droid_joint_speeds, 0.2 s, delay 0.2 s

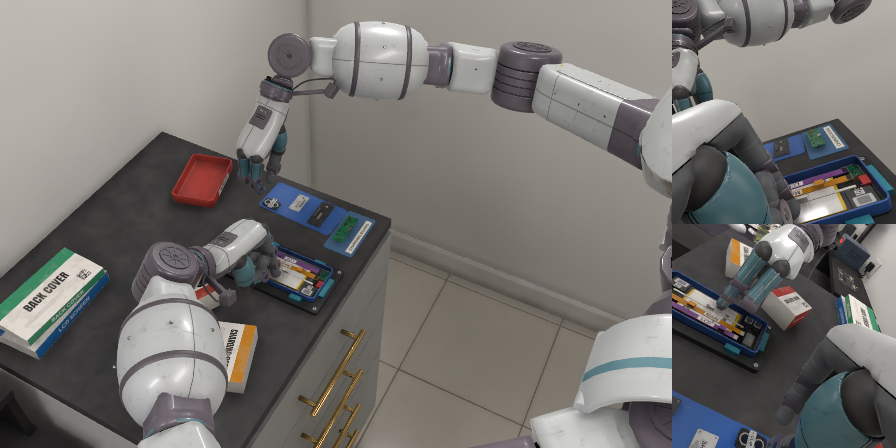R joints 90 41 -64 75 102 -73 -57, 812 -191 957, 1 2 -100, 12 99 2, 2, tips 21 42 153, 24 75 155, 8 54 92. L joints 92 36 -83 84 133 -53 -58, 695 -28 928, -25 -39 -89, -11 92 -37, 0, tips 29 -54 100, 27 -53 151, 9 -54 93. Torso joints 478. Base. Camera 218 628 1911, 32 -60 -73, -88 -47 0

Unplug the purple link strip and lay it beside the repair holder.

[0.01, -0.01, 0.01, 0.00, -0.01, -0.01, 0.01, 0.98, 0.000, 0.000, 0.000, 0.000, 0.000, 0.000, 0.000, 0.000, 0.000, 0.00, 0.00, 0.00, 0.00, 0.00, 0.00, 0.00, 1.00, 0.000, 0.000, 0.000, 0.000, 0.000, 0.000, 0.000, 0.000, 0.000, 0.000, 0.000, 0.000, 0.00]
